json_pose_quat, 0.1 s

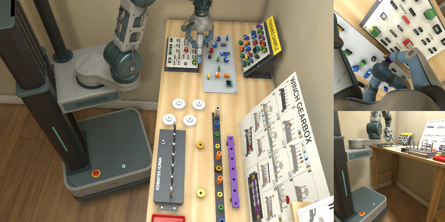R 533 2 873, 1 0 -100, 35 94 0, 80, tips 0 -123 138, 14 0 156, 0 -23 105, -13 0 156. Base. Camera 113 -912 1725, 17 57 -81, 96 -29 -1
{"arm": {"position": [0.533, 0.002, 0.873], "rotation": [0.004, 0.178, 0.984, -0.001], "gripper": 0.080, "thumb": [0.000, -0.123, 0.138], "index": [0.014, 0.000, 0.156], "middle": [0.000, -0.023, 0.105], "ring": [-0.013, 0.000, 0.156]}, "base": [0.000, 0.000, 0.000]}

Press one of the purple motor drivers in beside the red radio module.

{"arm": {"position": [0.523, 0.015, 0.866], "rotation": [0.000, 0.176, 0.984, 0.000], "thumb": [0.000, -0.126, 0.135], "index": [-0.001, 0.000, 0.148], "middle": [0.000, -0.024, 0.105], "ring": [0.001, 0.000, 0.148]}}
